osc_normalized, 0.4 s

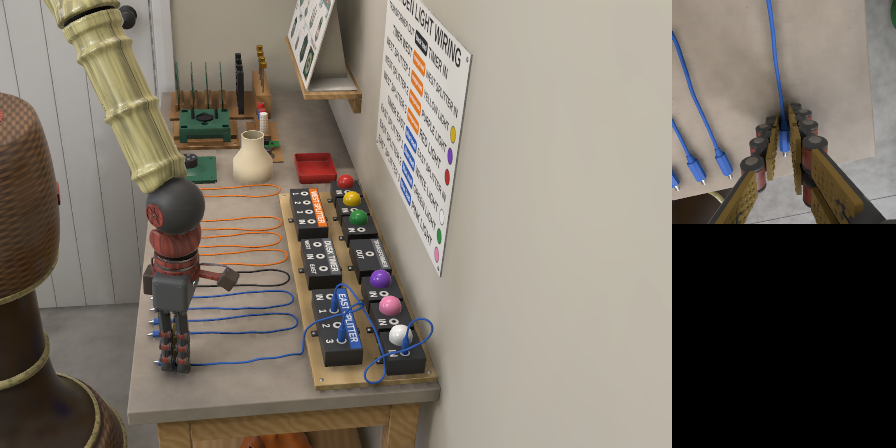R 352 -559 20, -5 1 -100, -40 -92 1, 10. Base. Camera 234 -1509 831, 32 80 -51, 94 -34 5

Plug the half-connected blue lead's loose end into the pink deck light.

[0.021, -0.008, 0.100, 0.008, -0.061, 0.007, 0.88, 0.000, 0.000, 0.000]
